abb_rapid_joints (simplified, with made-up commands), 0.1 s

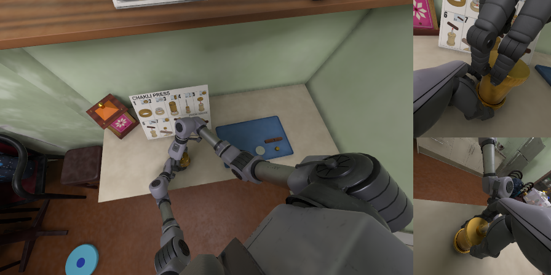R joints 18 -1 65 -146 95 72, 438 -74 105, 0 -1 -100, -30 95 -1, 64, tips 14 7 124, 24 87 125, 5 86 125, -11 40 62, -27 37 56. L joints 11 -9 38 -113 39 133, 442 -57 11, -22 -68 -70, -97 23 8, 42, tips 14 -8 124, 24 -85 126, 5 -45 63, -12 -43 56, -28 -40 51. Torso joints 626. Base. Camera 201 -38 913, 27 -25 -93, -68 -73 0
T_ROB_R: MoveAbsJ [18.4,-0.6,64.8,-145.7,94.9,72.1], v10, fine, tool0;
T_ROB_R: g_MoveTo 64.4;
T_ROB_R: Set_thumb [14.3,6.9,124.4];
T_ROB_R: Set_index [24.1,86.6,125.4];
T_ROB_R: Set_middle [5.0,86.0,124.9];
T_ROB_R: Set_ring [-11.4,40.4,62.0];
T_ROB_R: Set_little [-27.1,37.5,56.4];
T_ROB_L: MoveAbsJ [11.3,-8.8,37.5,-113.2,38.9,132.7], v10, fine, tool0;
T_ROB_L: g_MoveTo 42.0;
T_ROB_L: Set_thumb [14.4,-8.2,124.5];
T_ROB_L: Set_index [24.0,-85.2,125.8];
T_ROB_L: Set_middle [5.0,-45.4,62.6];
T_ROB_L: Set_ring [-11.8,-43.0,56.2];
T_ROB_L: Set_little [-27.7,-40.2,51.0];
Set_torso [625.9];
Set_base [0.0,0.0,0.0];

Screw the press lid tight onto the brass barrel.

T_ROB_R: MoveAbsJ [9.2,0.6,76.9,-142.8,80.9,96.0], v500, fine, tool0;
T_ROB_R: g_MoveTo 49.7;
T_ROB_R: Set_thumb [15.3,13.9,124.4];
T_ROB_R: Set_index [24.2,83.0,125.4];
T_ROB_R: Set_middle [5.0,83.0,124.9];
T_ROB_R: Set_ring [-11.4,40.4,59.0];
T_ROB_R: Set_little [-27.1,37.5,54.3];
T_ROB_L: MoveAbsJ [11.2,-8.7,37.7,-113.1,38.8,132.6], v10, fine, tool0;
T_ROB_L: g_MoveTo 26.6;
T_ROB_L: Set_thumb [19.4,-43.2,117.5];
T_ROB_L: Set_index [21.0,-50.1,117.8];
T_ROB_L: Set_ring [-11.6,-42.6,55.5];
T_ROB_L: Set_little [-27.6,-40.3,51.0];
Set_base [0.0,0.1,0.0];
